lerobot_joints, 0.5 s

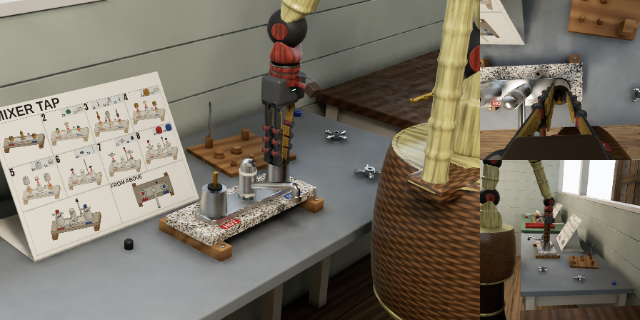R joints -26 5 40 112 0 23 15, 398 179 130, -1 0 -100, 18 -98 0, 27. Torso joints 294. Base. Camera -808 1242 810, 72 -57 -40, -60 -80 4
{"j1.pos": -25.7, "j2.pos": 5.4, "j3.pos": 40.1, "j4.pos": 111.9, "j5.pos": 0.4, "j6.pos": 22.7, "j7.pos": 15.3, "grip.pos": 20, "t1.pos": 293.7, "forward.pos": 0.0, "left.pos": 0.0, "turn_left.pos": 0.0}

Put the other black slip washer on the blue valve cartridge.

{"j1.pos": -25.8, "j2.pos": 5.7, "j3.pos": 40.2, "j4.pos": 111.7, "j5.pos": 0.2, "j6.pos": 22.7, "j7.pos": 15.4, "grip.pos": 29, "t1.pos": 293.6, "forward.pos": 0.0, "left.pos": 0.2, "turn_left.pos": 0.0}
